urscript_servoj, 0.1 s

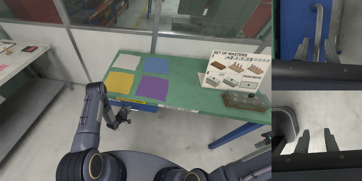R joints 16 19 -46 97 5 52 -60, 292 -556 1001, 0 0 -100, -1 -100 0, 31. L joints 13 86 -12 99 -31 -70 -94, 538 152 730, 85 -35 -40, -42 1 -91, 32. Torso joints 576. Base. Head 10 50. Camera 49 12 1586, 63 11 -77, 17 -98 0
servoj([0.2791, 0.3403, -0.8083, 1.6852, 0.0824, 0.9143, -1.0542]) # right
rq_move(184) # right
servoj([0.2352, 1.4979, -0.2031, 1.7294, -0.5425, -1.2304, -1.6386]) # left
rq_move(181) # left
set_torso([0.576])
set_base([0.000, 0.000, 0.0000])
set_head([0.1741, 0.8728])

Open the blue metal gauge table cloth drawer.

servoj([0.2334, 1.5010, -0.2017, 1.7206, -0.5404, -1.2234, -1.6360]) # left
